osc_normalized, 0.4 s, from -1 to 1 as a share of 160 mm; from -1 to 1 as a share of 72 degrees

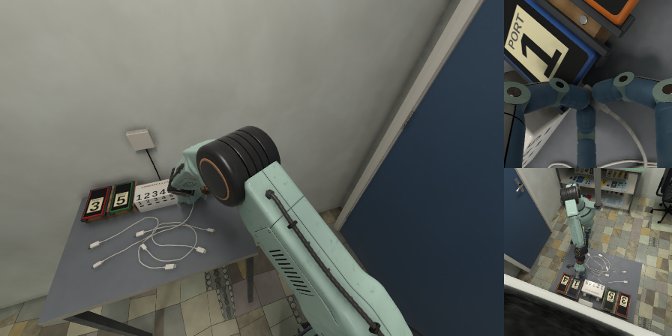R 617 259 46, 49 1 -87, -87 -2 -49, 8, tips 0 -7 130, 13 5 132, -13 5 132. Base. Camera 49 184 713, 68 -23 -70, -32 -95 0

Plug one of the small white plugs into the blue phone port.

[0.007, -0.005, 0.014, -0.005, -0.035, -0.007, 0.65, 0.000, -0.037, 0.001, 0.034, 0.017, 0.004, -0.030, 0.016, 0.004, 0.000, 0.000, 0.000]
